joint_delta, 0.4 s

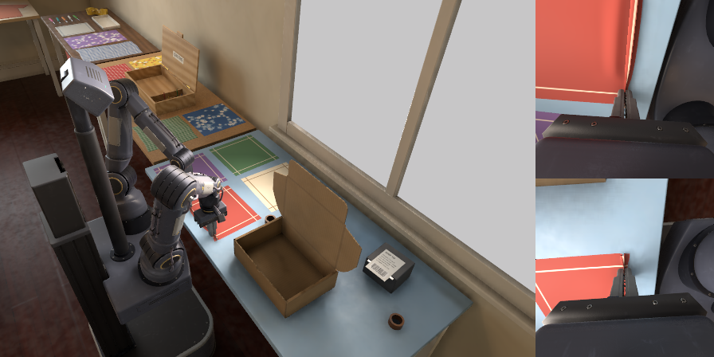R joints -2 5 23 136 -27 51 132, 267 -148 13, 0 0 -100, -100 -4 0, 2. L joints -35 20 11 128 -24 50 -24, 261 34 13, 1 0 -100, -100 -3 -1, 2. Torso joints 344. Base. Camera -163 -1043 1070, 47 62 -63, 81 -58 3

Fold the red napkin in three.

R507503497473523530469501 L518499504475522530466501 B500500500
